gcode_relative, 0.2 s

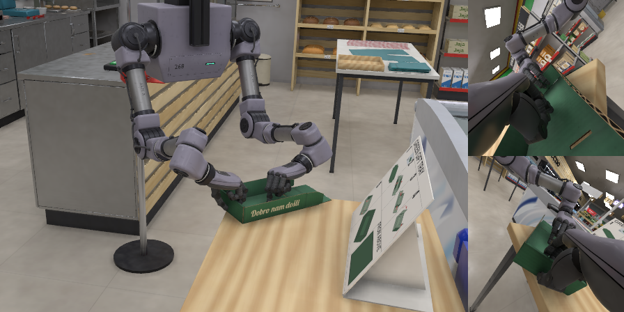R 513 -121 25, 2 24 -97, 6 97 25, 26, tips 15 31 123, 23 71 125, 5 71 124, -11 40 64, -27 38 58. L 532 17 13, 18 -46 -87, 11 89 -44, 0, tips 21 -44 80, 21 -50 125, 5 -43 74, -11 -40 66, -27 -38 60. Base. Camera 1658 -868 693, -78 52 -35, 54 84 3

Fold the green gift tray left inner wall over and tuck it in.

T1 G91 G1 X-0.5 Y-3.4 Z-0.1 A-0.5 B0.4 C0.0 S21.1
T1 M100 (index) -0.3 -1.1 0.4
T1 M100 (middle) 0.0 -0.9 0.3
T1 M100 (ring) 0.0 0.1 -1.2
